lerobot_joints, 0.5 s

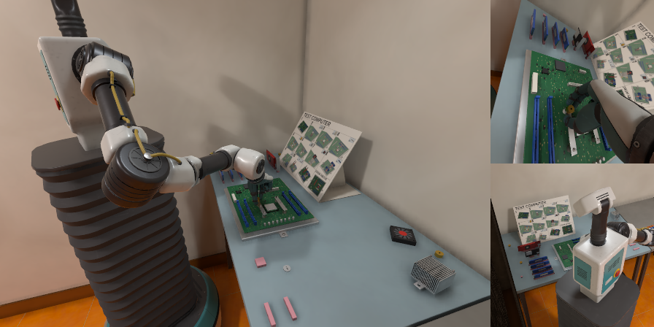R joints -25 55 115 58 -43 -16, 344 -364 54, 2 1 -100, 85 52 2, 21, tips 15 29 124, 24 64 125, 7 64 125, -10 40 66, -22 39 59. Torso joints 424. Base. Camera -132 -881 510, 58 70 -41, 75 -66 -6
{"j1.pos": -25.4, "j2.pos": 55.0, "j3.pos": 114.6, "j4.pos": 58.4, "j5.pos": -42.5, "j6.pos": -16.4, "grip.pos": 22, "thumb_x.pos": 14.7, "thumb_y.pos": 28.7, "thumb_z.pos": 124.1, "index_x.pos": 23.8, "index_y.pos": 64.5, "index_z.pos": 125.5, "middle_x.pos": 6.5, "middle_y.pos": 64.5, "middle_z.pos": 125.1, "ring_x.pos": -9.6, "ring_y.pos": 40.3, "ring_z.pos": 65.6, "little_x.pos": -21.6, "little_y.pos": 38.9, "little_z.pos": 59.5, "t1.pos": 424.1, "forward.pos": 0.0, "left.pos": 0.0, "turn_left.pos": 0.0}

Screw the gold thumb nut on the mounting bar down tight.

{"j1.pos": -3.1, "j2.pos": 48.8, "j3.pos": 97.7, "j4.pos": 85.9, "j5.pos": -80.8, "j6.pos": -75.5, "grip.pos": 22, "thumb_x.pos": 14.6, "thumb_y.pos": 28.8, "thumb_z.pos": 124.1, "index_x.pos": 23.8, "index_y.pos": 64.7, "index_z.pos": 125.4, "middle_x.pos": 6.6, "middle_y.pos": 64.7, "middle_z.pos": 125.1, "ring_x.pos": -9.7, "ring_y.pos": 39.8, "ring_z.pos": 65.8, "little_x.pos": -21.5, "little_y.pos": 39.2, "little_z.pos": 59.3, "t1.pos": 424.1, "forward.pos": 0.0, "left.pos": 0.0, "turn_left.pos": 0.0}
